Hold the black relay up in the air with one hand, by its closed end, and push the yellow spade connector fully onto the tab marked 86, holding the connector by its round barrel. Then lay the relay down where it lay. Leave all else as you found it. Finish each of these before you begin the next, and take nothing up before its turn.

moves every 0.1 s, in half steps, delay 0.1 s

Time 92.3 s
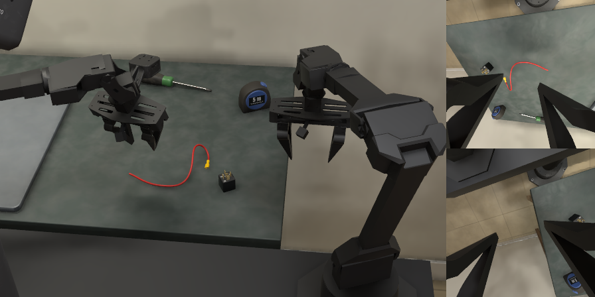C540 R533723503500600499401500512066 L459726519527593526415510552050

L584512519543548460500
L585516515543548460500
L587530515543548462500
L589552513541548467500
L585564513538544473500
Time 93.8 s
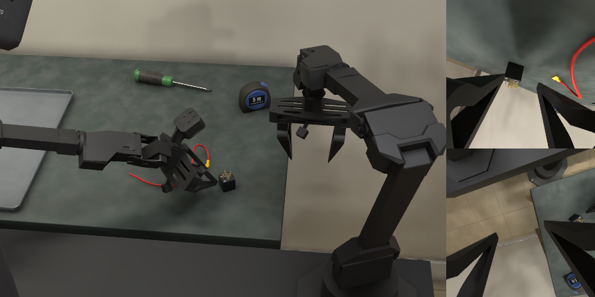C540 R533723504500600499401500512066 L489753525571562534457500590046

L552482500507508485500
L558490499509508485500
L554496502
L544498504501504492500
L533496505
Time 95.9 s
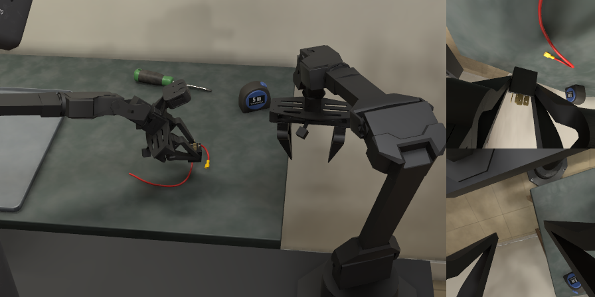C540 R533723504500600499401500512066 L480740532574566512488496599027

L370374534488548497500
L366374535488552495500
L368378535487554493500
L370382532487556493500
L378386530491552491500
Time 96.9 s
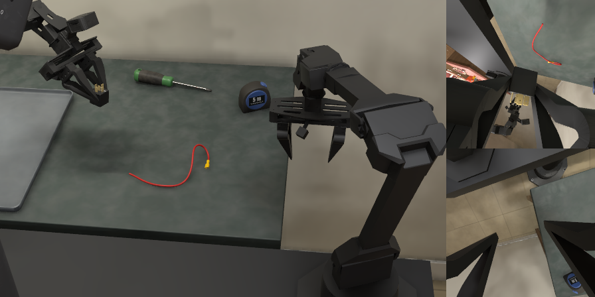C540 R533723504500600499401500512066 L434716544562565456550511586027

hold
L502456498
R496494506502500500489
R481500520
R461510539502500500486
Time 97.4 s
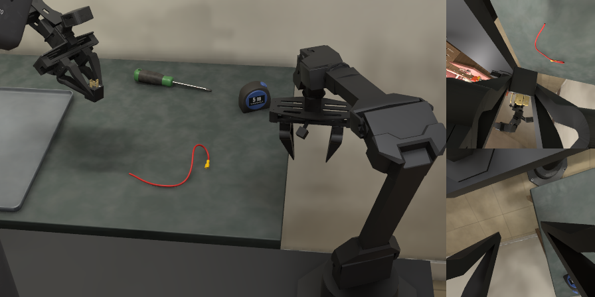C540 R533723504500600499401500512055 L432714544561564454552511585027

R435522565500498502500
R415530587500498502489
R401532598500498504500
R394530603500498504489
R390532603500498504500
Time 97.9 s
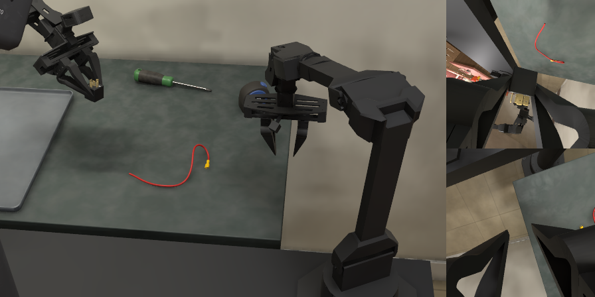C540 R520729516500600496401501512023 L433714544561564454552511585027

R390538605498498504500
R390540603
R390538601498498504500
R387538597498498502500
R387542593498498502500
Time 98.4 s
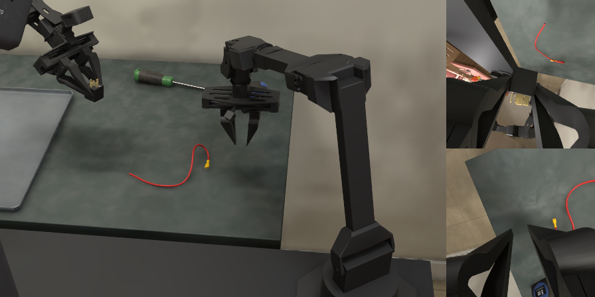C540 R500739535499600493401500511022 L432714544561564454552511585027

R404550578498498502500
R426556558498500502500
R455554536498500502500
R476544520
R487524513
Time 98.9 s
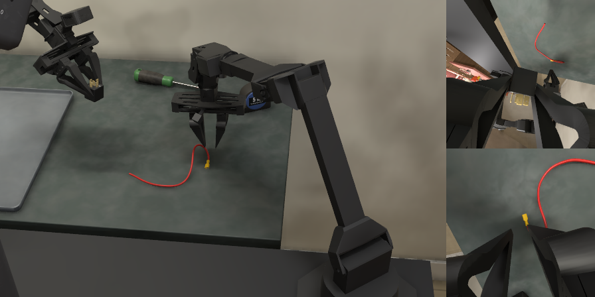C540 R485752547500599489400501510022 L432714544561564454552511585027

hold
R491494509
hold
R491490509502500504496
R489500513504496504500
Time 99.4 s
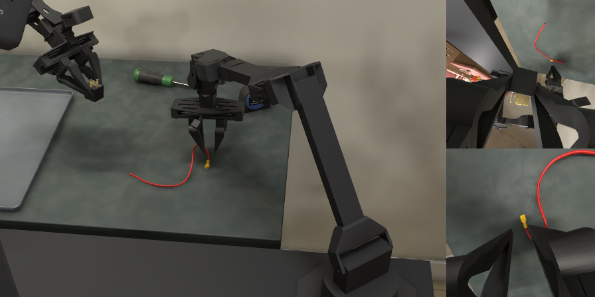C540 R484755547500599489401501510022 L432714544561564454552511585027

R487512517508492503500
R487524517508492503500
R489532513
R492532507504496502500
R498526502502496500500
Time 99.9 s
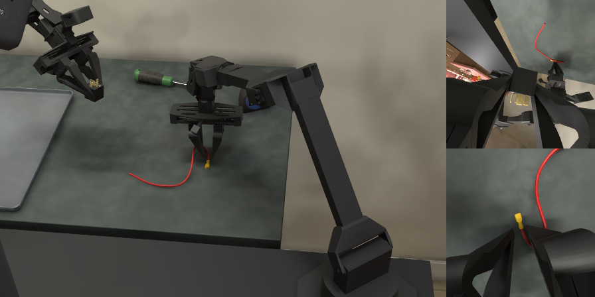C540 R483760549499600491400499507018 L433714544561564454552511585027

R498518500
R498510500
R496504500
hold
hold
R496498500502498500482
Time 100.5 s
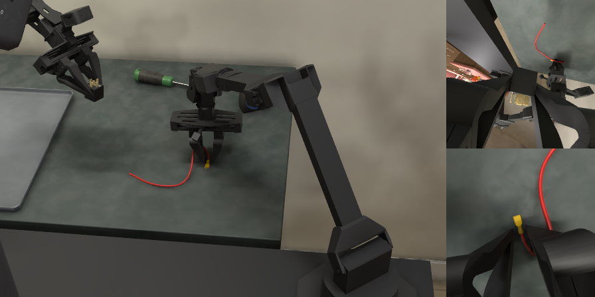C540 R483764549499600491400500506018 L433714544562564454552511585027

hold
hold
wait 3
R500472502502500500500 L502466498
R496444502504500504500 L502470498504500494500
R484406503515492513500
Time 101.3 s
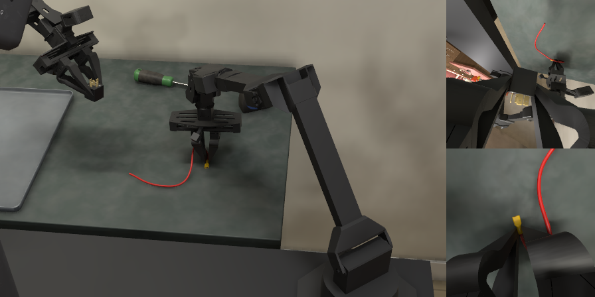C540 R483764549499600492400500505005 L433713544562564454552511585027

R467370511530484524500
R453352512543474535500
R442360509549470540500
R440374503551468542500
R440382501552468544500
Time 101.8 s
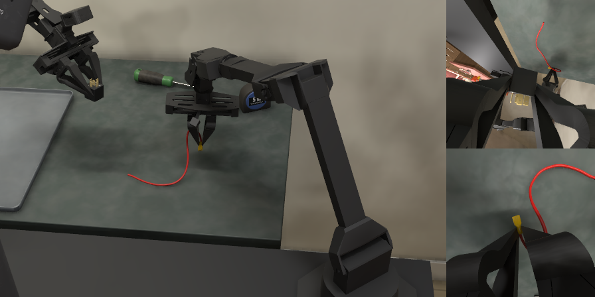C540 R478748549487599505401488493005 L433713544562564454552511585027

R442386501554468544500
R444386500552468544500
R444386498552468544500
R446386498552468544500
R446384496550470546500
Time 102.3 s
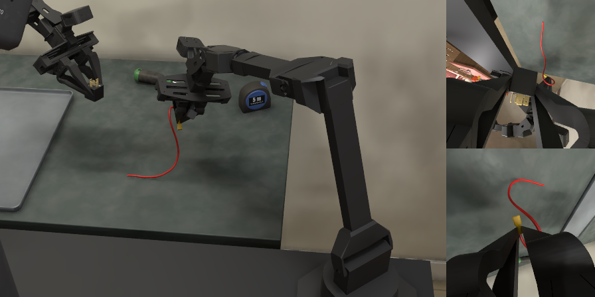C540 R468732549458586528413470462005 L433713544562564454552511585027

R448384496548470546500
R450386496546474545500
R454388498544476543500
R458388497542478543500
R458386497542476543500
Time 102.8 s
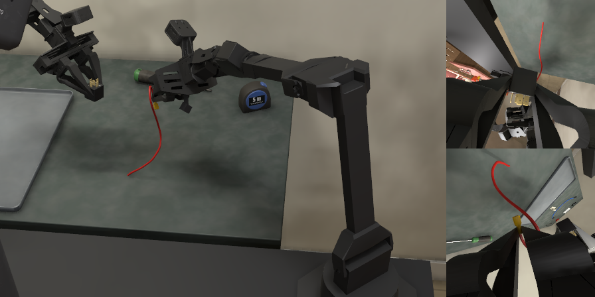C540 R457717547430561537435467431005 L433713544562564454552511585027

R459382495542474545500
R457378491542472547500
R455378490544470547500
R451384492544470547500
R442410499537474541500
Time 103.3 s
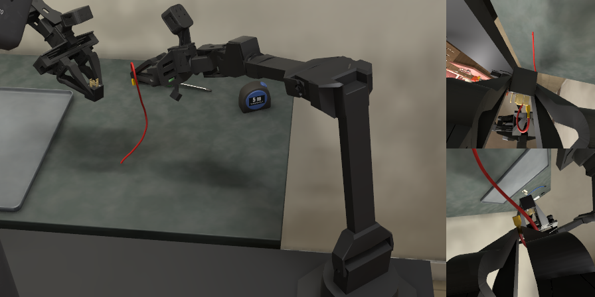C540 R448700546411530533460477411005 L433713544562564454552511585027

R434442503529478534500
R434470507518486523500
R438488507
R456490505
hold
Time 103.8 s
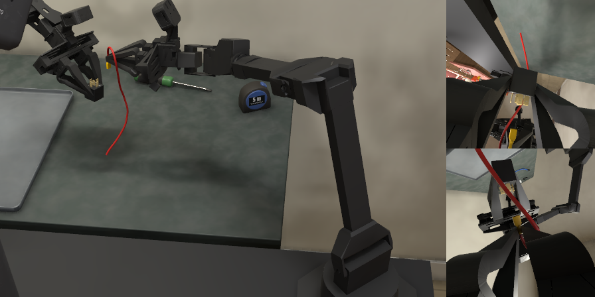C540 R437693546403508523476488404005 L433713544562564454552511585027

hold
hold
hold
hold
hold
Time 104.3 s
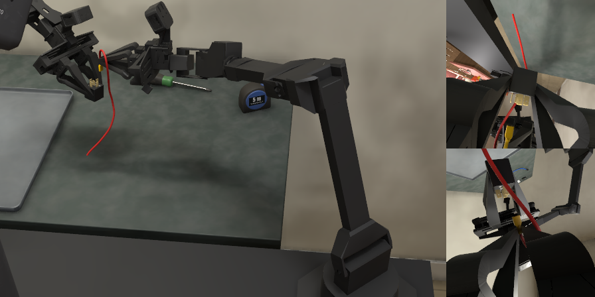C540 R434694546403507523477487404005 L433713544562564454552511585027

hold
hold
hold
hold
hold
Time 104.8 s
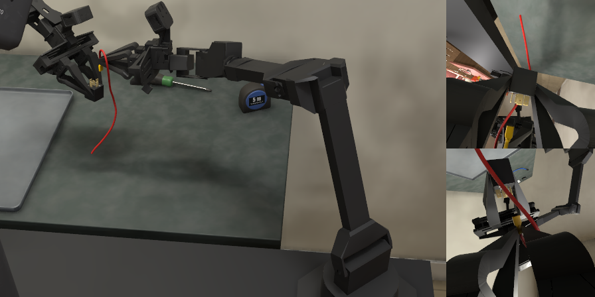C540 R434694546403507523477487404005 L433713544562564454552511585027

hold
hold
hold
hold
hold
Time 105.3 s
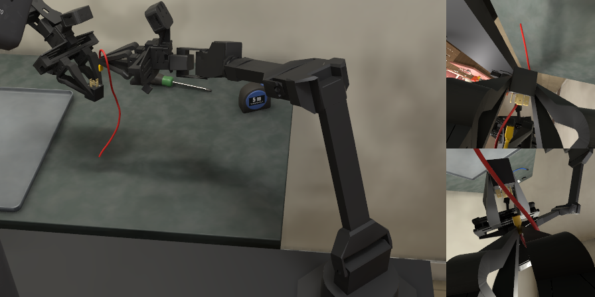C540 R434694546403507523477487404005 L433713544562564454552511585027

hold
hold
hold
hold
hold
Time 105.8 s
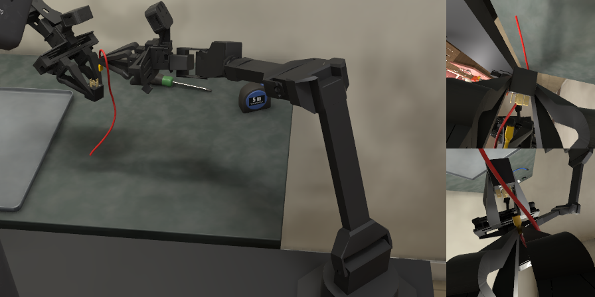C540 R434694546403507523477487404005 L433713544562564454552511585027

hold
hold
hold
hold
hold
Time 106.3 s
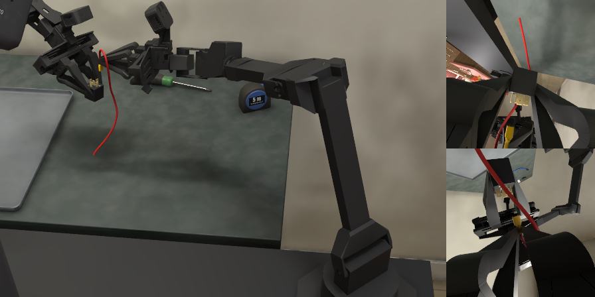C540 R434694546403507523477487404005 L433713544562564454552511585027

hold
R494484504504502506500
R491490507
R487496507505502508500
R487498507
R488496505
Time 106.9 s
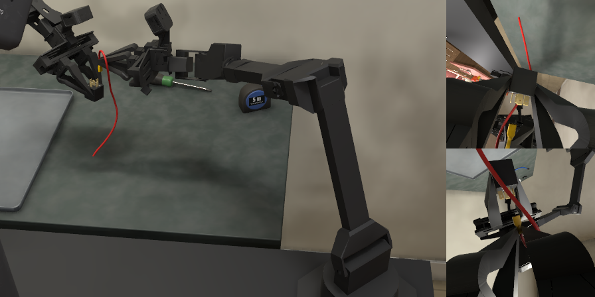C540 R433695547403506523476488404005 L433713544562564454552511585027

R490494503
R492492501
R494490498
R494486496
hold
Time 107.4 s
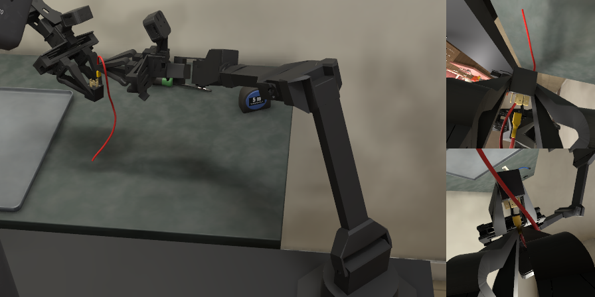C540 R432699548403505524475488404005 L433713544562564454552511585027

hold
R494488496
R492490497 L500470500
R490492497
R488490495 L498470502
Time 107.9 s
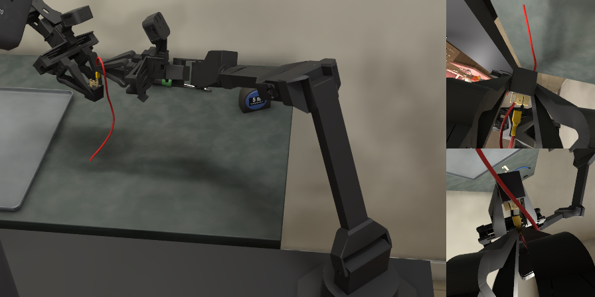C540 R431699548403505524475488404005 L433713544562564454552511585027

R490488497
hold
hold
hold
hold
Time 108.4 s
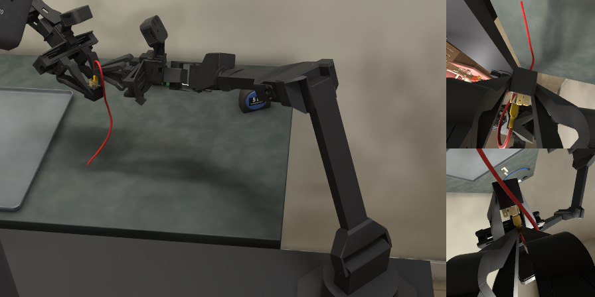C540 R430701547403505524476488404005 L432713545562564454552511585027

hold
hold
hold
hold
R496482502 L498470500
R496484502
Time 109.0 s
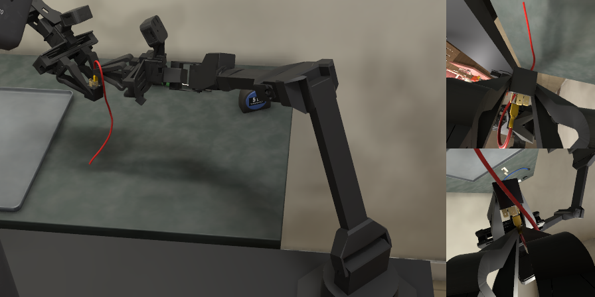C540 R430701547403505524476488404005 L432713545562564454552511585027

R496484502 L496470502
R496484502
hold
hold
hold
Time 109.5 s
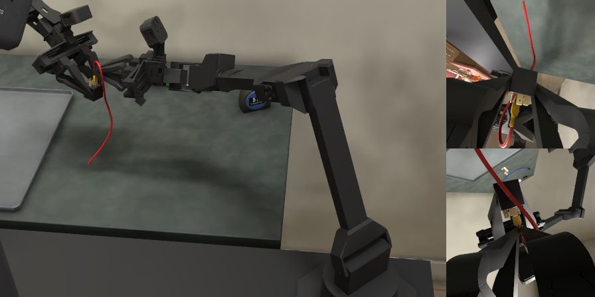C540 R430701547403505524476488404005 L432713545562564454552511585027

hold
L496468502
R496482502
R494480502 L494466502
hold
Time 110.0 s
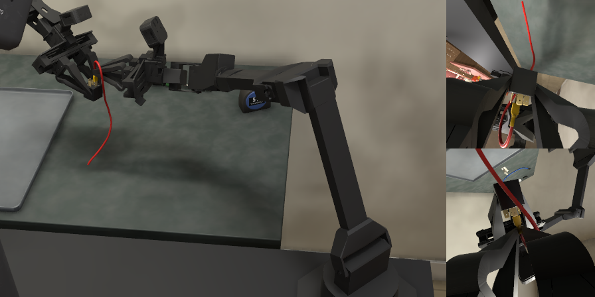C540 R430701547403504524476488404005 L432713545562564454552511585027

hold
hold
hold
hold
R494502494500498500500 L504458496503500492500
R491526489498498496500 L507448491503500490500
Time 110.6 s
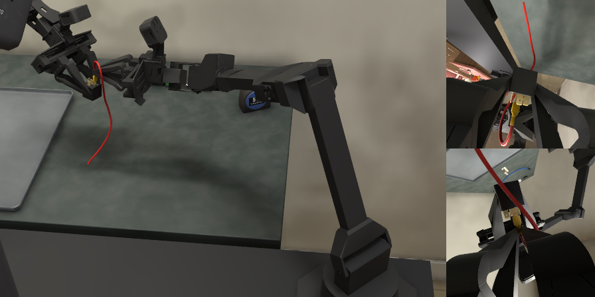C540 R430701547403505524476488404005 L431713545562564454552512585027

R489546483495496492500 L509436489505500486500
R486564477495494488500 L513422489505500482500
R484580471493494485500 L515410487506500479500
R483596467493492483500 L517396485506500475500
R481612461490492481500 L519386484508500473500
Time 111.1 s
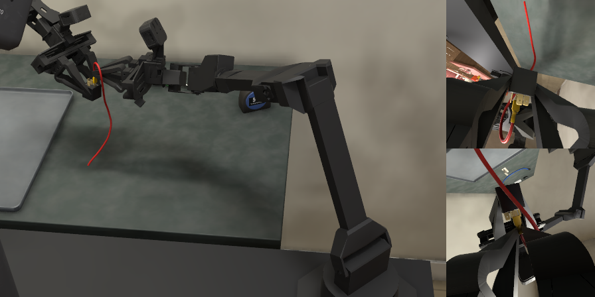C540 R430702547403505524476487404005 L431714545562564453552512585027

R481626457490490477500 L519378484508500469500
R481634457488490475500 L521372482
R480640455 L521366482507500467500
R480642455
R480642455486490473500 L521364484
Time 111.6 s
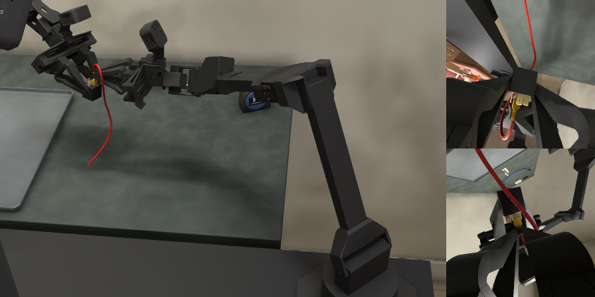C540 R430703547403504524476489404005 L431713545562563453552512585027

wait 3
L521366484509500467500
R481630459488490475500 L519370486
R484600469490492481500 L515394489508500473500
R486562479493494489500 L509422493509500481500
R491516491498498496500 L504448496507500489500
R496470500502500504500 L498472498506500496500
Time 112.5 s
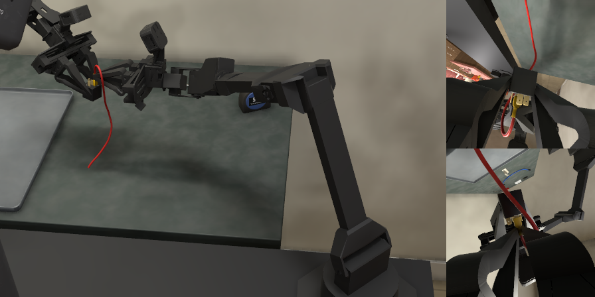C540 R430704547403504524476488404005 L431714545562563453552513585027

R500442504507502508500 L496482498506502498500
R502420506509502511500 L496488500506502500500
R505416508 L496488500
R504418506
R502436504509500509500 L498480498504502498500
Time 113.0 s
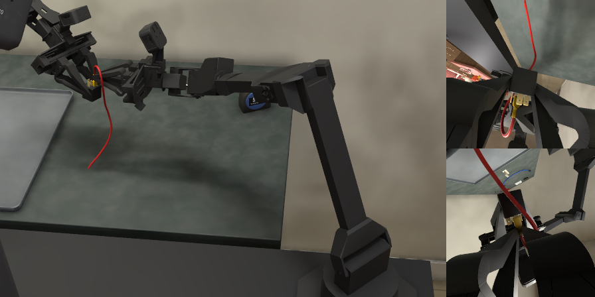C540 R430704547403505524476487404005 L431714545561563453552512585027

R502454502507500508500 L500474498506500496500
R500458502
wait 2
R500458502505500508515
hold
L500472498
hold
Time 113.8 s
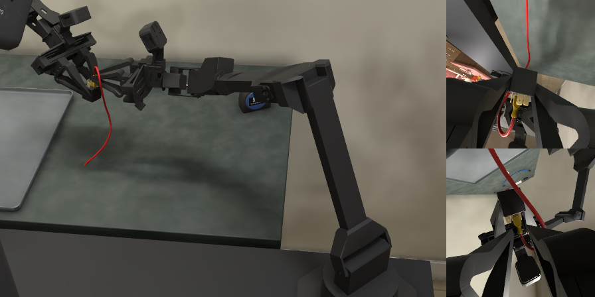C540 R430704547403505524476487404020 L431714545561564453552512585027

R504460500
R524458496
R554456492
R594452491502504504500
R626444494500506502500
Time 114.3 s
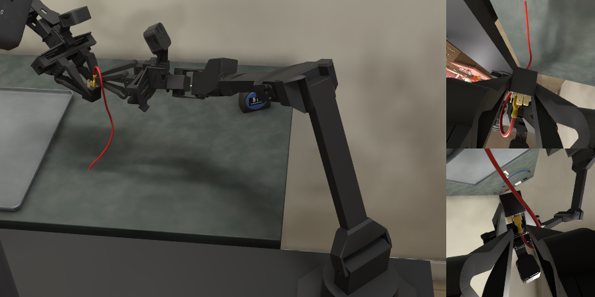C540 R433704546403505523476486404020 L431714545561564453552512585027

R644442499496510496500
R653444502491512493500
R653444504489514489500
R651444506489514489500
R651446510489516487500
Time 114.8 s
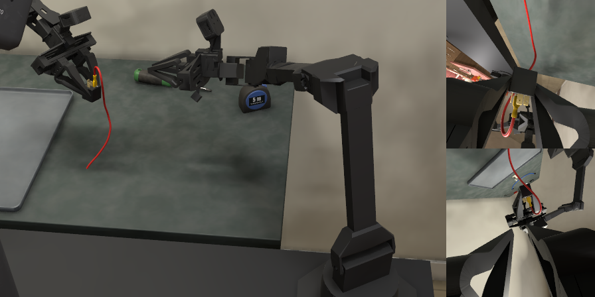C540 R461699547406513530467479408020 L431714545561564453552512585027

R649446512489516485500
R637450509489514485500
R621452506491512487500
R594458503495508490500
R570460500499506492500
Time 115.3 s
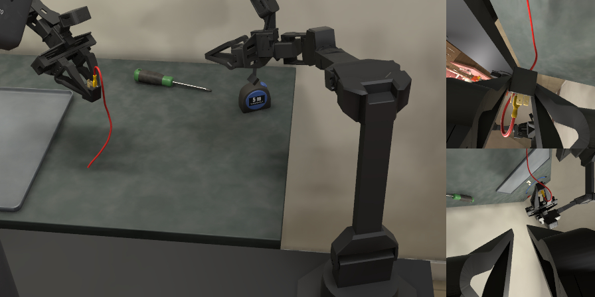C540 R489695551411527538455471415020 L431714545561564453552512585027

R542462499
hold
hold
R502464498508500501500
hold
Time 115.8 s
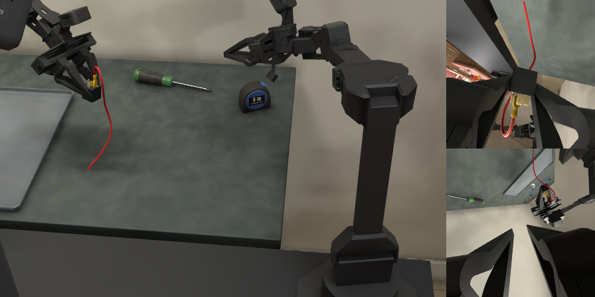C540 R496694551413531538453470417020 L431714545561564453552512585027

hold
L529468492505490492500
L561468483507478487500
L606468468509462483500
L639462453510452479500
L656456447512446475500
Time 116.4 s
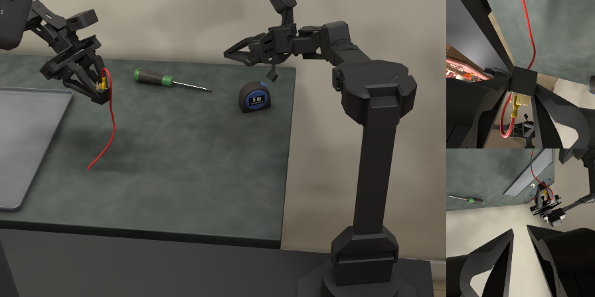C540 R496694551413531538452470417020 L438716545567563460543511590027

L661456451512442473500
L659456457514440471500
L657460461512440473500
L646472466512444477500
L634480469510450479500
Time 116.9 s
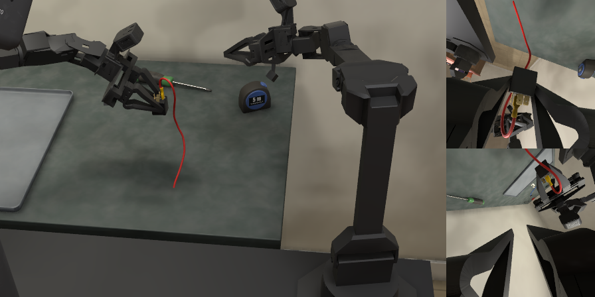C540 R496694551413531538453470417020 L469714535583555494505503600027

L617478477513458481500
L603478482515464483500
L593484485515468485500
L585496485515472489500
L577526484513474493500
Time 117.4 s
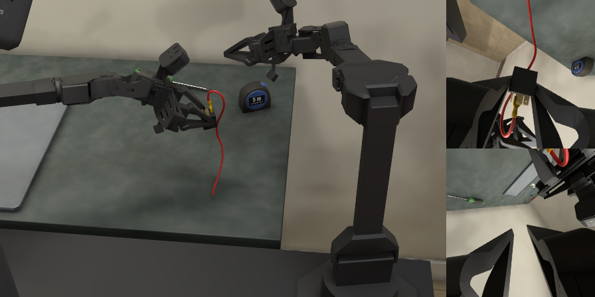C540 R496694551413531538452470417020 L491718529585548522473503596027

L563562483510476501500
L539596489507484508500
L517614493503492514500
L502608500501498512500
L494596506499498508500
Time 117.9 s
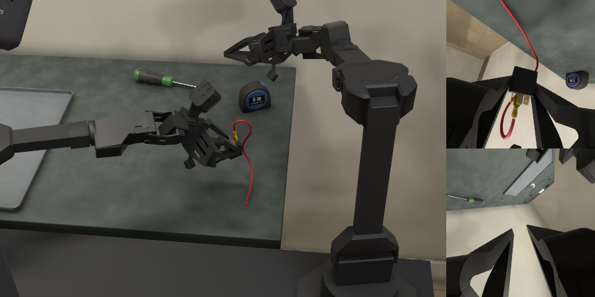C540 R496694551413531538452470417020 L502736525578551536459499591027

L496572506498498502500
L496560504498500502500
L496544504
L498528504
L500510504
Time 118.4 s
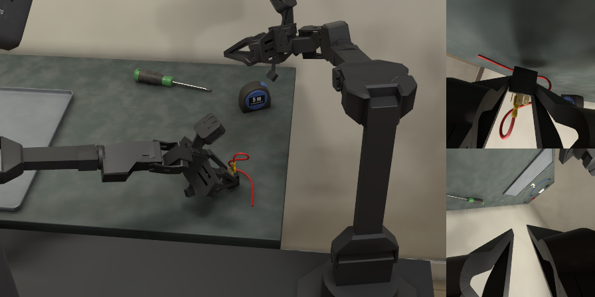C540 R496694551413531538453470417020 L501755526574557535459498591027

hold
hold
L504482504502500496517
L506474502
L500464498
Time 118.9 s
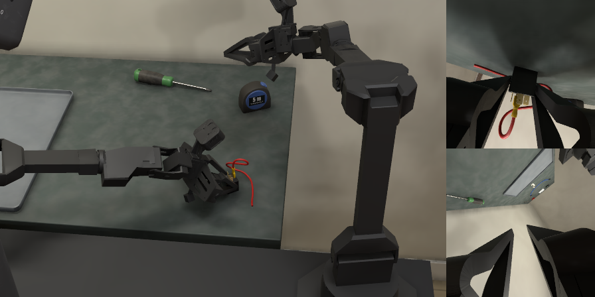C540 R496694551413531538453470417020 L500758526575557535459498591041

L492454495
L477428486
L464396479
L456360473
L455330469
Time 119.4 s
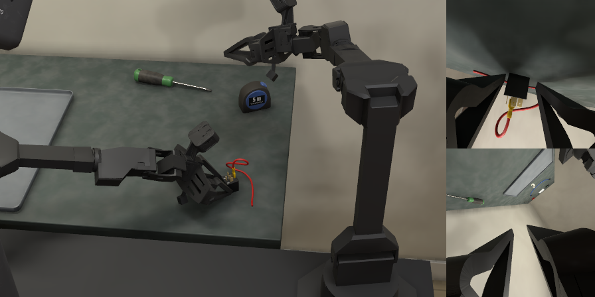C540 R496694551413531539453470417020 L496759524572559535458498591044

L460324473
L466336477
L474360482
L481384487
L487408493
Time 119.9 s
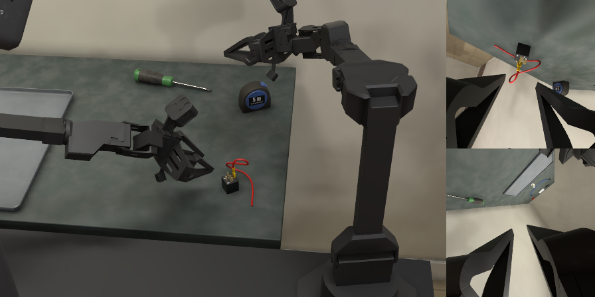C540 R496694551413531539453470417020 L487738520574558535459497591044

hold
hold
hold
hold
L502442498
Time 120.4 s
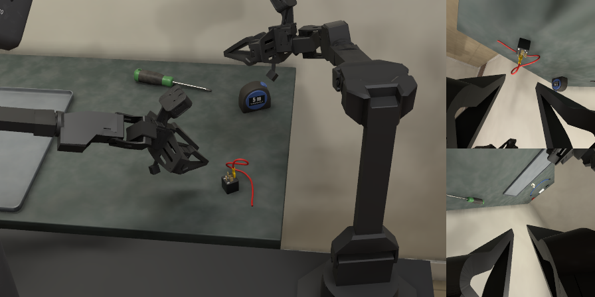C540 R496694551413531539453470417020 L485733519573558535459497591044

hold
hold
hold
hold
hold
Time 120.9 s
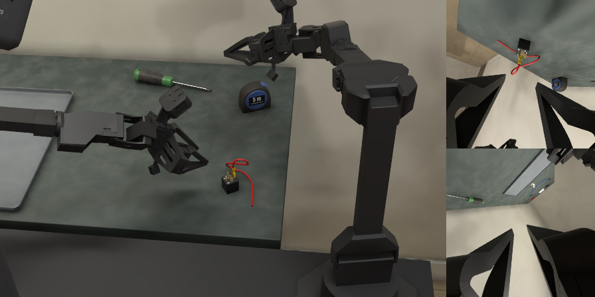C540 R496694551413531539453470417020 L485733519573558535459497591044

done
